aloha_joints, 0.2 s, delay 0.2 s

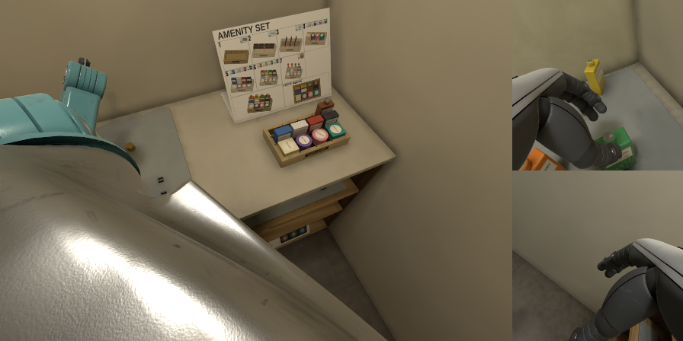R joints -44 -10 17 104 -3 -21 14, 138 -320 732, 0 0 -100, 88 -48 0, 96, tips 15 -12 123, 21 106 124, 4 106 125. L joints -17 30 55 100 -9 -105 114, 100 724 988, 14 38 -91, 94 -35 -1, 43, tips 15 -18 124, 24 -76 125, 7 -76 126. Torso joints 427. Base. Head 40 58. Camera 86 44 1469, 40 34 -85, 65 -76 0
[-0.299, 0.531, 0.957, 1.751, -0.163, -1.831, 1.982, 0.45, 0.015, -0.018, 0.124, 0.024, -0.076, 0.125, 0.007, -0.076, 0.126, -0.762, -0.179, 0.302, 1.815, -0.058, -0.360, 0.242, 1.00, 0.015, -0.012, 0.123, 0.021, 0.106, 0.124, 0.004, 0.106, 0.125, 0.427, 0.000, 0.000, 0.000, 0.702, 1.016]

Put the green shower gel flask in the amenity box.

[-0.292, 0.514, 0.947, 1.722, -0.170, -1.794, 1.995, 0.35, 0.015, -0.023, 0.124, 0.024, -0.072, 0.125, 0.007, -0.070, 0.125, -0.762, -0.179, 0.302, 1.816, -0.059, -0.360, 0.242, 1.00, 0.015, -0.012, 0.123, 0.021, 0.106, 0.124, 0.004, 0.106, 0.125, 0.427, 0.000, 0.000, 0.000, 0.699, 1.015]
